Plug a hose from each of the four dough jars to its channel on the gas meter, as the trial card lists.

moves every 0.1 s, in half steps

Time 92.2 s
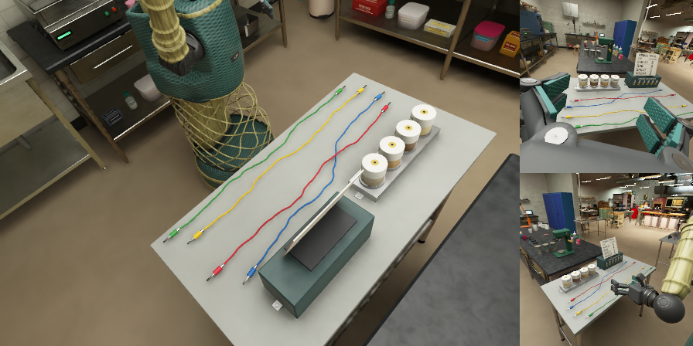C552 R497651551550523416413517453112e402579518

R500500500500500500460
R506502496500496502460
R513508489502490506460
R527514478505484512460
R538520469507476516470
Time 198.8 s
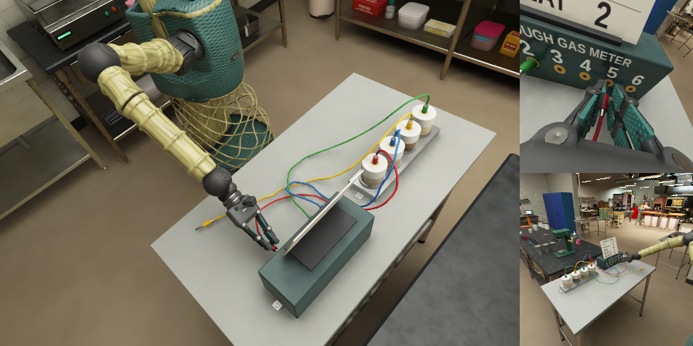C552 R470723356559552438427501432015e360627457

R505502492
R508498493
R508496495
R508498497
R508498495
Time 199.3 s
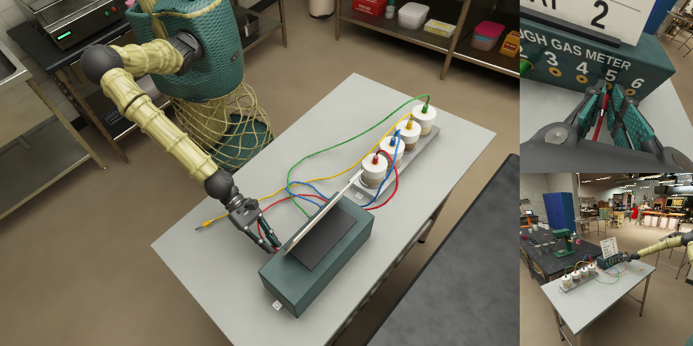C552 R472723353558553438427501432015e363627457

R510498495
R510498493
R510498493
R502500502500500500500
hold
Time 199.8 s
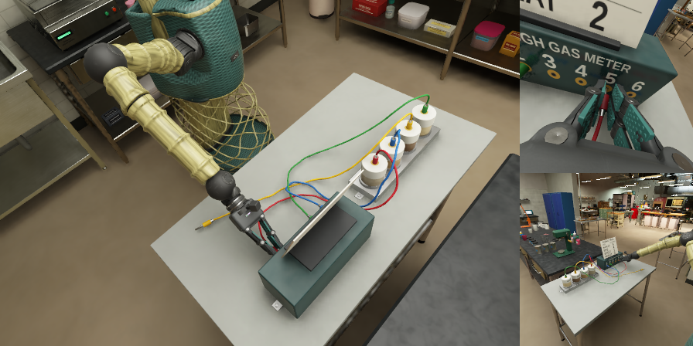C552 R473723352558553438427501432015e365627457

hold
hold
hold
hold
R502498500
R504496498
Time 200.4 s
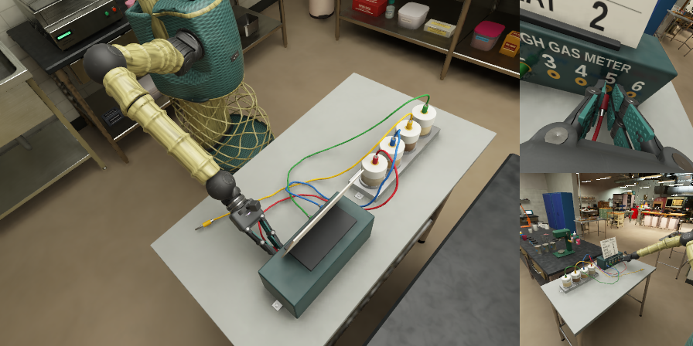C552 R473723352558553439427501432015e365627457

R506496494
R509496491
hold
hold
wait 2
R502496500498500498510
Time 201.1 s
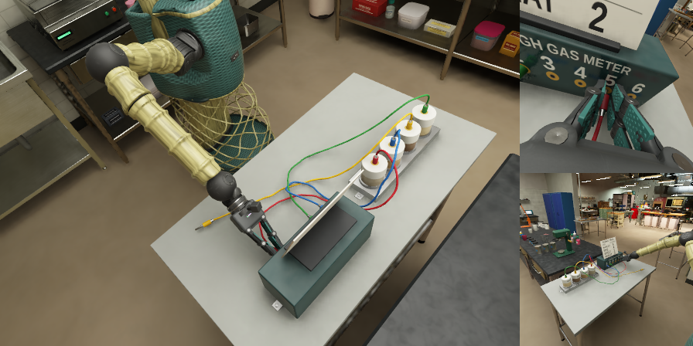C552 R473723351558554439427501432015e367627457

hold
R500498500
hold
R500498502498500498500
R498500506494500496500
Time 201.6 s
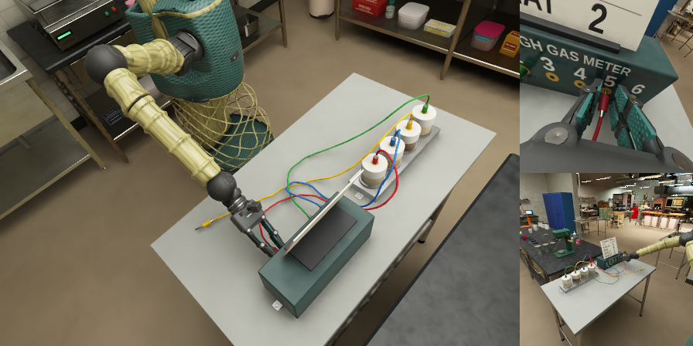C552 R474723351559553438427501432025e365628456

R495502508491500493500
R491502509489498491500
R493500509489498493500
R497500508494498496500
R502498506498498498500
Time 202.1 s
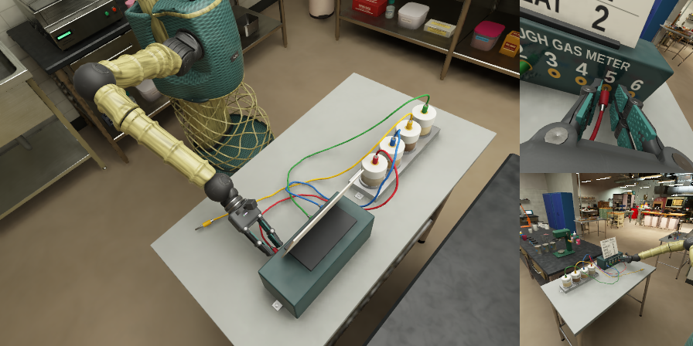C552 R472724353562544435428500431025e352638452

hold
hold
hold
hold
hold
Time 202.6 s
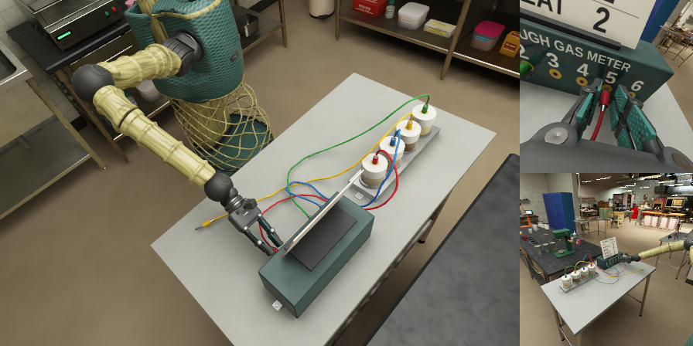C552 R472723353562544435428500431025e352638453

R500500502500500500475
R500500500
hold
hold
hold
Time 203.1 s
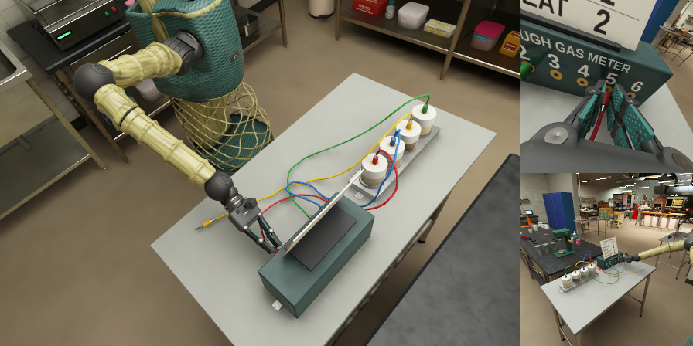C552 R472723353562544435428500431015e351638452

hold
hold
R502498498
R508498493500500500500
R513500489498500498500
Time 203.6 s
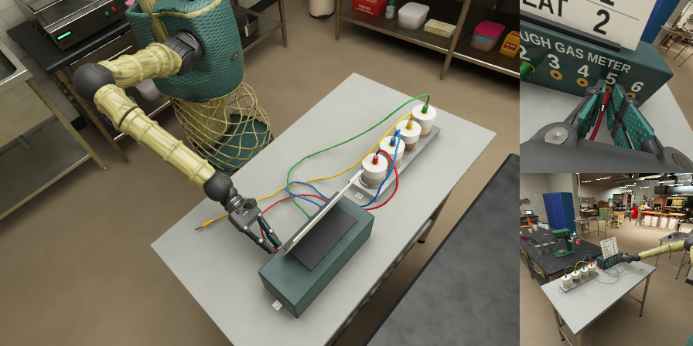C552 R472723353563544436428500430015e352638452

R517500485
R519500481496500496500
hold
R511502489
hold
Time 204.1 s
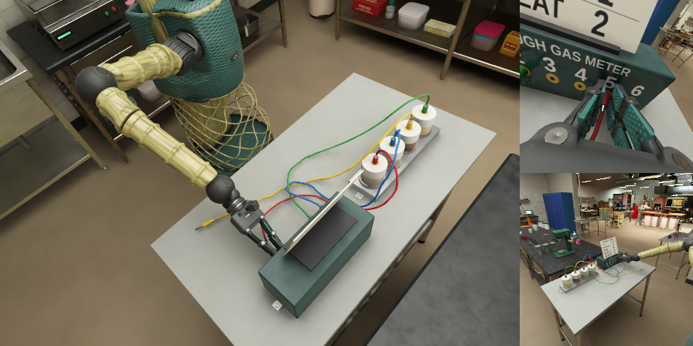C552 R474723351563543435428500430015e353641451

hold
R511500491
R515500489
R517500487
R519500485
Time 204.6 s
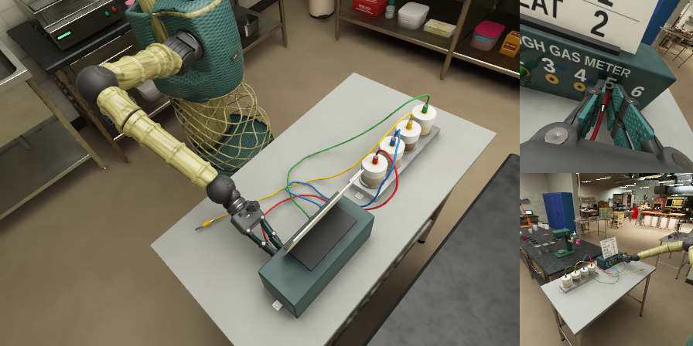C552 R474723351563543435428500430015e354640451

hold
hold
hold
R511500491496502498500
R506500498498502498500
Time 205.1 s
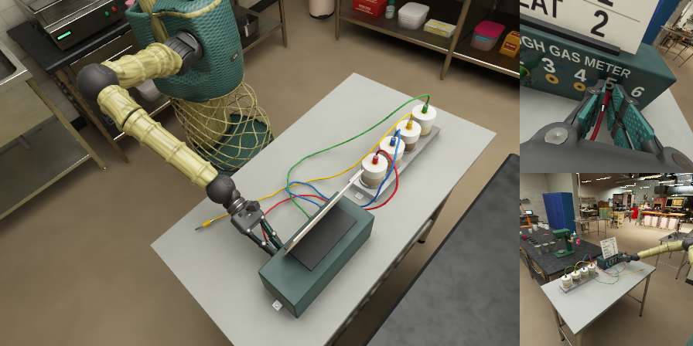C552 R474723351562544435428500430015e355639451

R502500502
R498500506500500498500
hold
R498498506
R498498506
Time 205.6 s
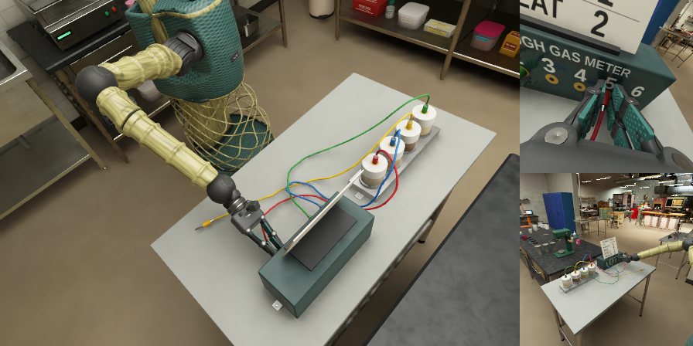C552 R474723351563543435428500431015e353639451

hold
hold
R500498502
R502498500500500502515
R502498500
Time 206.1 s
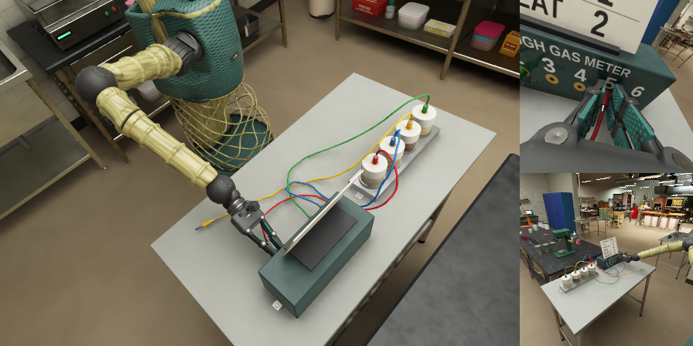C552 R474723351563543435428500430016e353639451

R504500500
hold
R498498502
R491482511502504500500
R483466519502508502510
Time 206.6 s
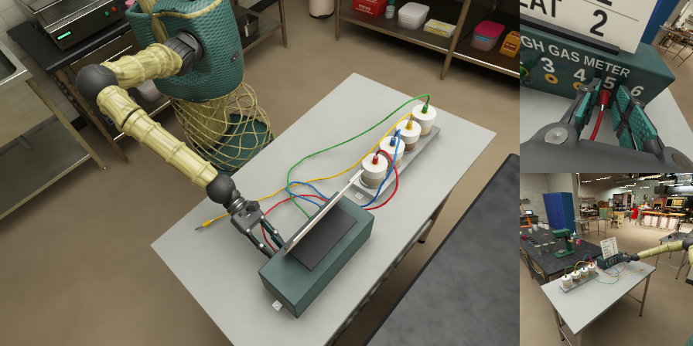C552 R473722351562544435427501431030e354637452

R476460528504516504500
R468464534508526505500e556398556
R466470534510534505500e580396563
R468478530509536507500
R470484528509536507500
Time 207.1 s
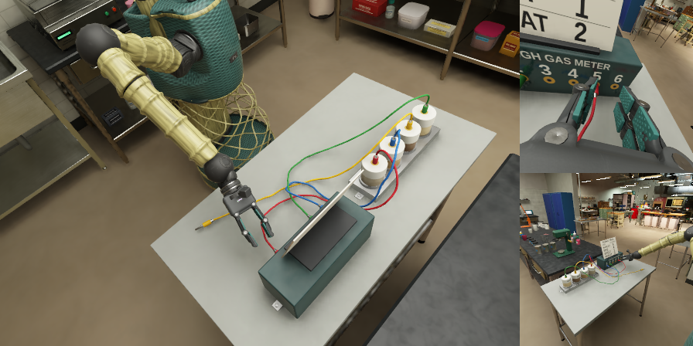C552 R464715358543551426413502451040e369612468

R468488526508536505500
R463494523508538505500
R461500515508538503500
R459506511508538503500
R459504515508538503500e629474571
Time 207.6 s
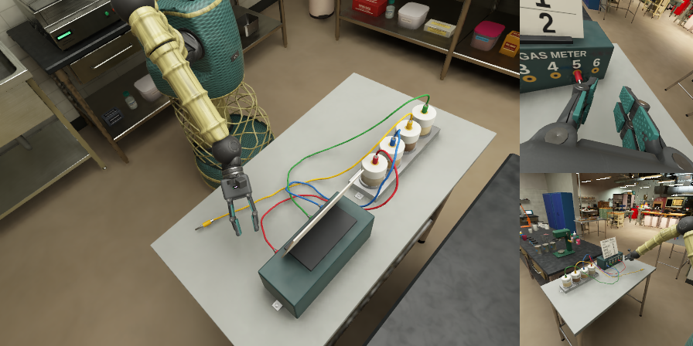C552 R454713364514558420401501483040e396598484

R466492524504538502500e623482570
R468490530502538502500e606492559
R466496526502538502500
R459504521502538502500
R459506521502538502500
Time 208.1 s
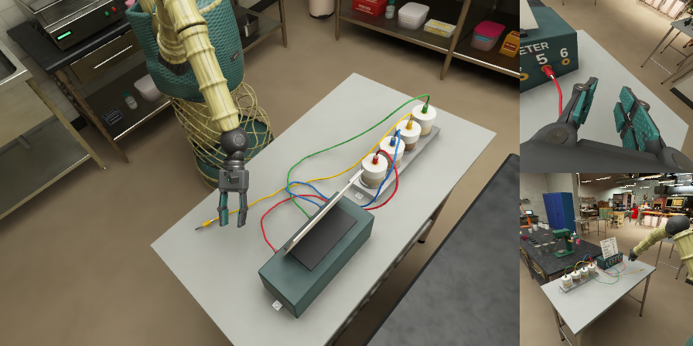C552 R443713370486561422402500518040e419595498

R464498527500538502500
R464498529498536504500
R464502525496536504500
R463504523496538504500
R466500526494538506500
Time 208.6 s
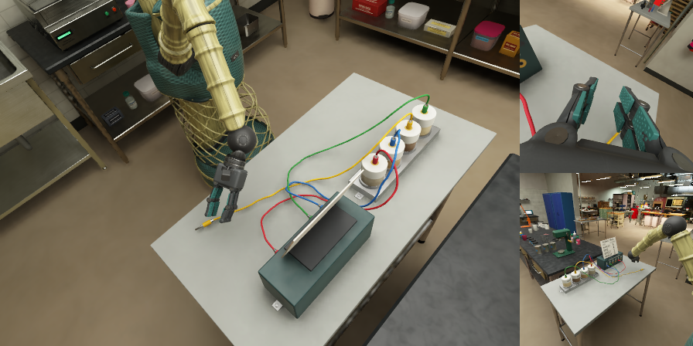C552 R433713377458559431414499551040e424597499

R466498526494536506500
R466502526492536507500
R468512524493536509500
R471520522493536509500
R475528520491534509500e549542487
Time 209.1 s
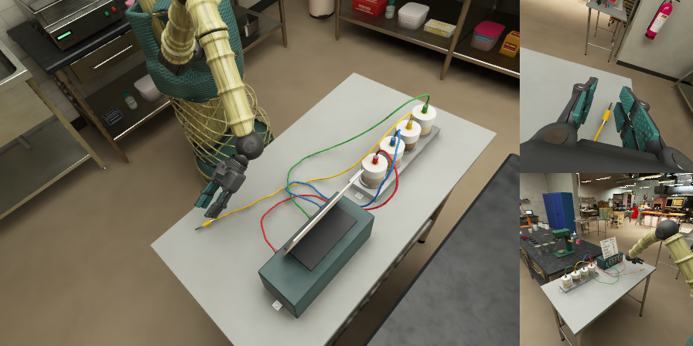C552 R423715384433551446436498577040e433602498

R477532518493530509500e549546483
R483528513494524506500
R489518509496516504500
R492510505498510502500
hold
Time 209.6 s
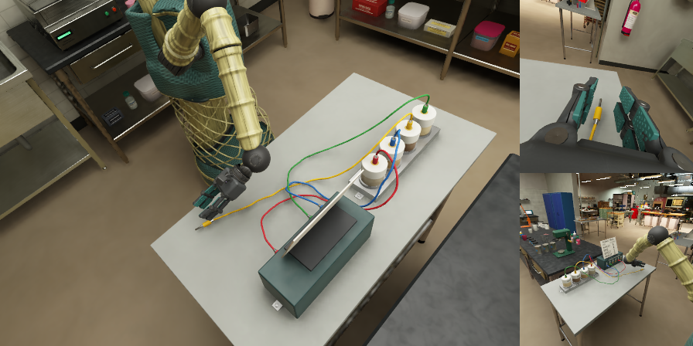C552 R419721387421545458453499588040e441611494

R500500502
hold
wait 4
R498500500
hold
hold
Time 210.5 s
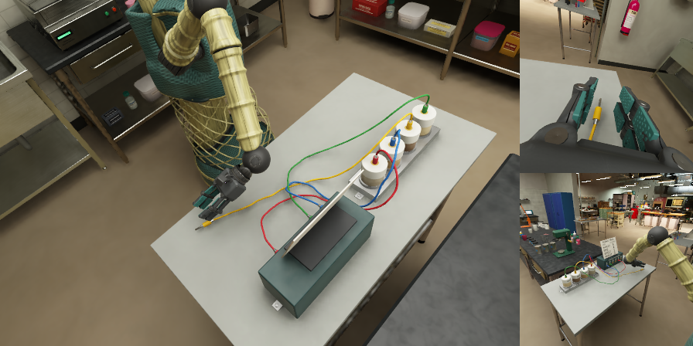C552 R419721387421545458453499588040e441611494

hold
R500514500498500500490
R500532500
R500550500
R500558500500500498500
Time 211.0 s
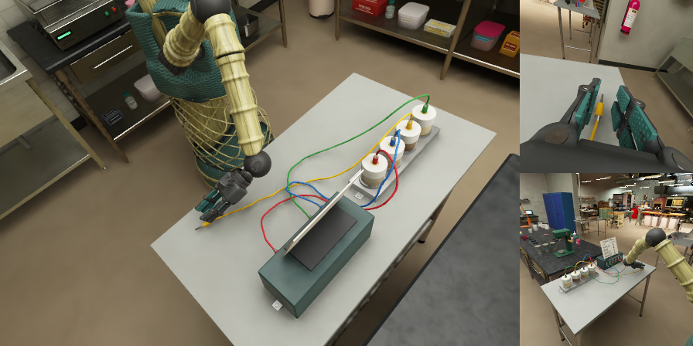C552 R418728386421545458453499588030e444615492

R500548500
R500532500
R502516502
hold
R500506502500500500471
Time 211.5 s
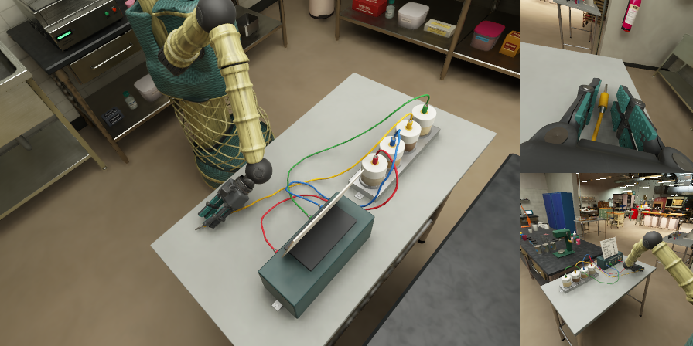C552 R418735386421545458453500588030e446620489

hold
hold
hold
hold
hold
R504486500502494496500
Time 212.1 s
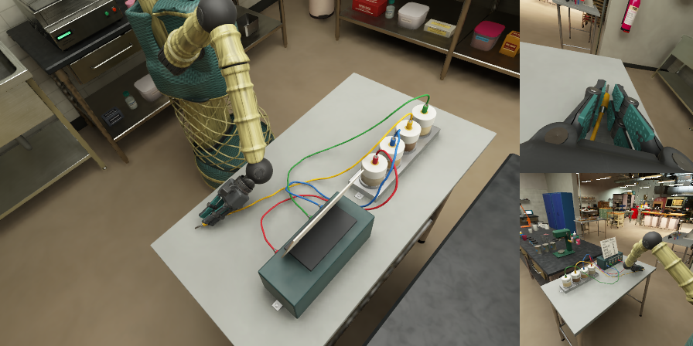C552 R418735387421544458453500588015e446620489

R508466501504486494500
R510440505506476494500
R517424509505470492500
R522432506507466491500
R526450504509466491500
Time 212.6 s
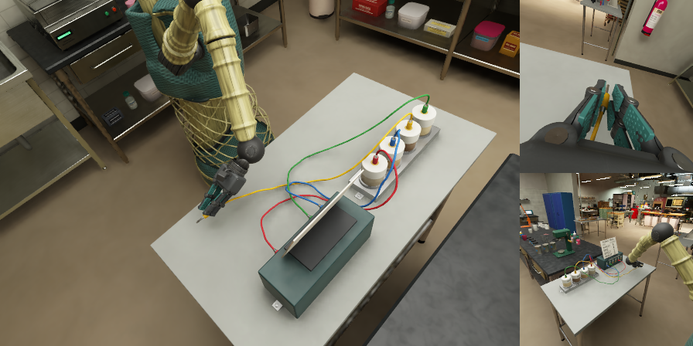C552 R422722387433551445436500577015e436603500

R532470500508466493500
R538484497508464493500
R542494497508464493500e479478519
R540498497506464494500e485482517
R540498495504464496500e487484515
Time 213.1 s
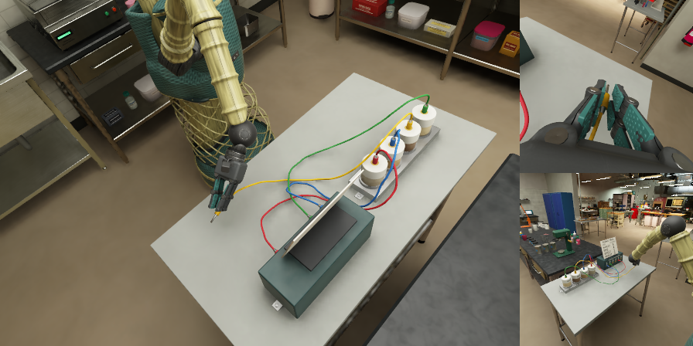C552 R433716387461559430413500548015e429595506

R540498495504464496500
R540500495504464496500
R540500493502462498500
R538502491500462500500
R538502491500464500500
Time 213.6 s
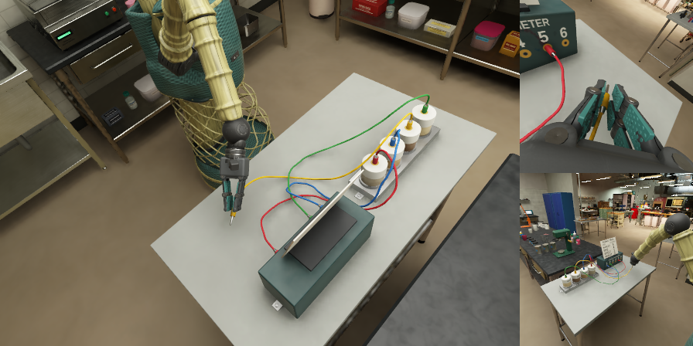C552 R444717385489562422401501515015e424592507

R537502489498464498500
R537504487498462498500
R537504487496462498500
R539504487494464496500
R539504487494464496500
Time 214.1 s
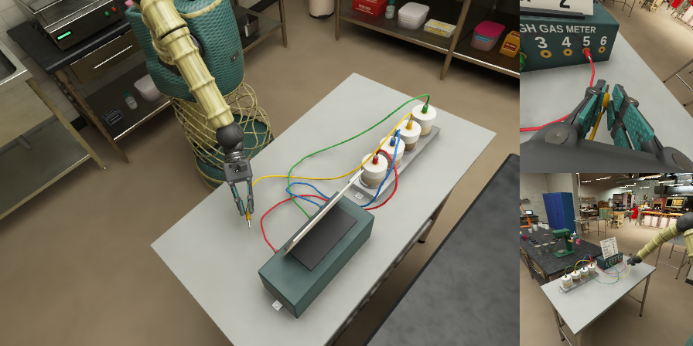C552 R455718382517559421402502481015e398593492

R537504483492462497500
R537506483492462495500
R539506481491464493500e393560425
R541508479489464493500
R540510475488464495500
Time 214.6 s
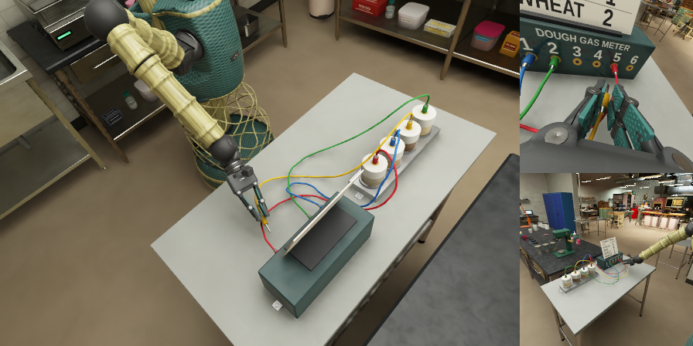C552 R466719377545552427414503448015e371606472

R540512467490466495500
R539514461489468493500
R532512466492476495500
R518508475494484496500
R511502487
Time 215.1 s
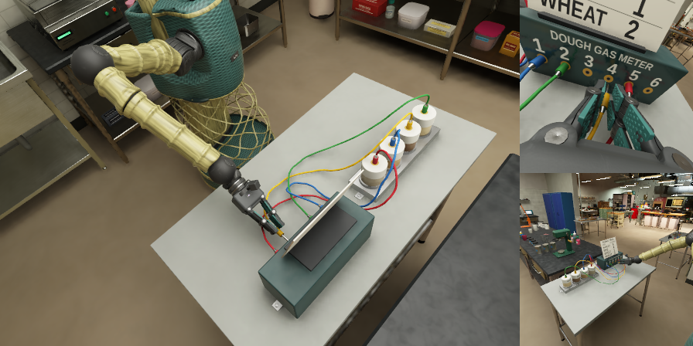C552 R475723368564544437430501429015e354628457

R506498496498496498500
R506494502
hold
hold
R500500502
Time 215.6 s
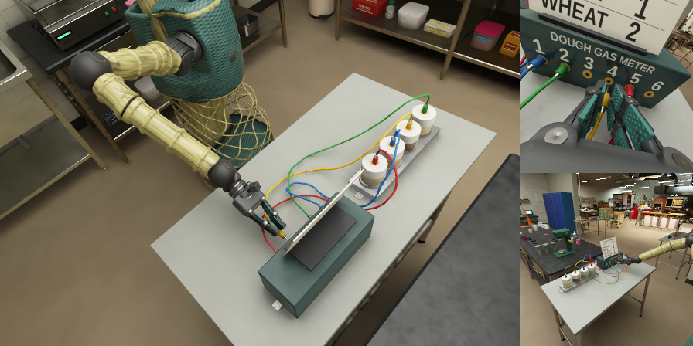C552 R476722367566543438431501427015e353630456

hold
hold
hold
hold
hold
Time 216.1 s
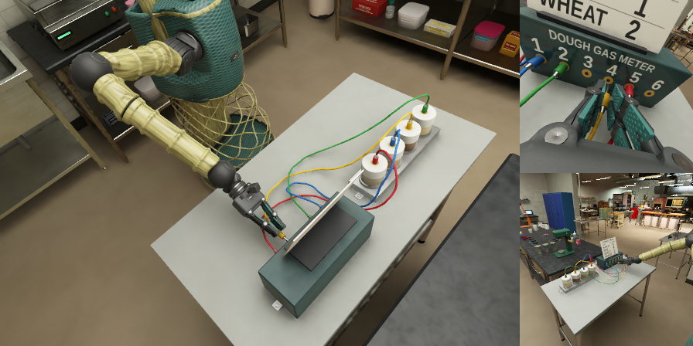C552 R475723367566543438431501427015e352631456

R506494502500498500500
R510494501
R510498499500498502500
R508498497
R506500498
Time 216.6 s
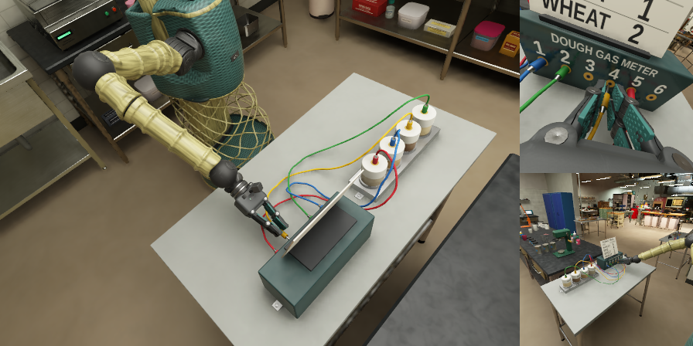C552 R477722366566544439432501426015e354631456

R502498500
hold
R500496502
hold
hold
R500500500
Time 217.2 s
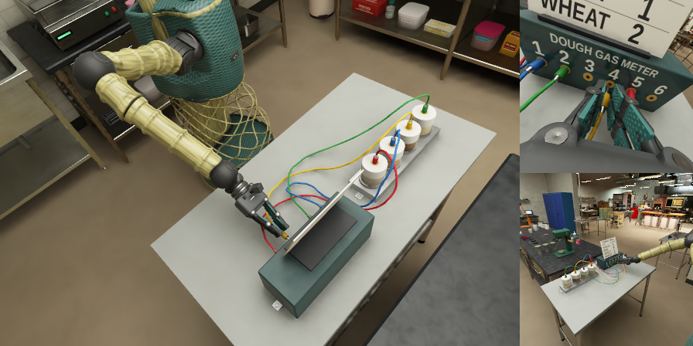C552 R478722366566544439432501426015e354631455

R498502498
R500502496
R504500496
R506498496
R508498495
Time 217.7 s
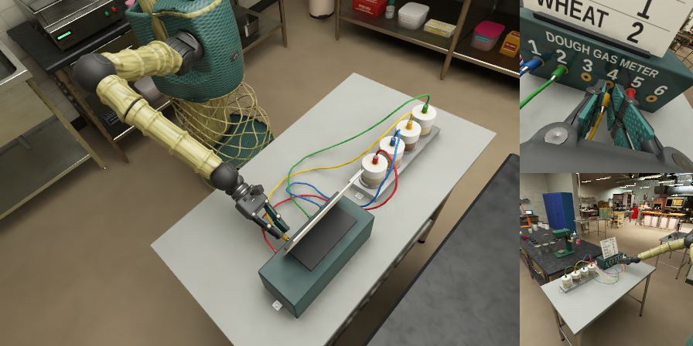C552 R478723364566544439432501426015e355632455

R508500495
R508500495
R508498493
R510498493
R510498493
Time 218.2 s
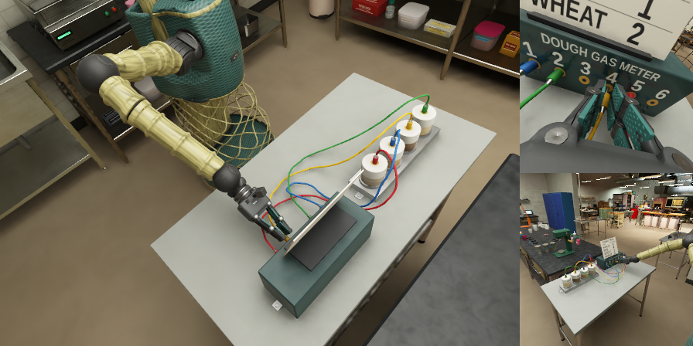C552 R480723363566544439432501426015e357633454

R510498493500500500500
R511498491
R502500500500500500500
hold
R496500506
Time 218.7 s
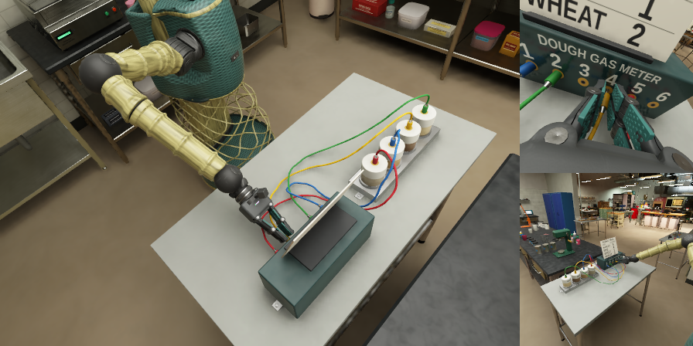C552 R481723362566544439432501427015e359633454

hold
hold
hold
R502498500500498498500
R506498494
R511498487498500498500
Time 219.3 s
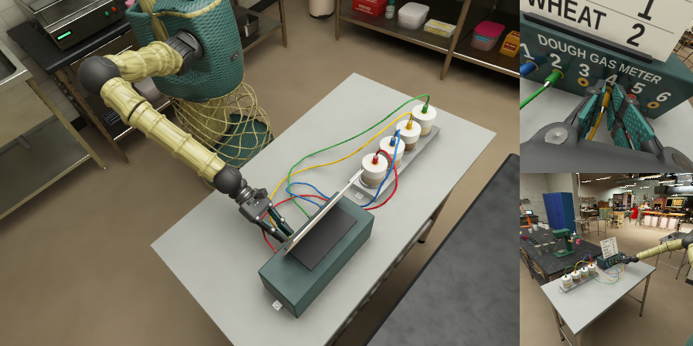C552 R481723361567544440433501426015e358634453

R517500483
R521500481496502496500
R524500476
R524500474
R517500483
